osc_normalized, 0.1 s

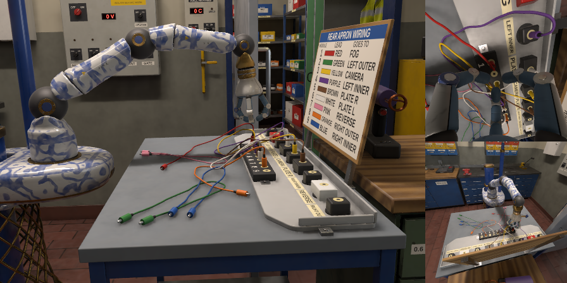R 700 67 964, 12 0 -99, 73 -68 9, 24, tips 0 -20 132, 17 10 133, -17 10 133. Base. Camera 520 -1242 1203, 3 97 -22, 100 -4 -3

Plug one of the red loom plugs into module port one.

[0.003, 0.006, -0.025, 0.000, 0.000, 0.000, 0.66, 0.000, 0.000, 0.000, 0.000, 0.000, 0.000, 0.000, 0.000, 0.000, 0.000, 0.000, 0.000]
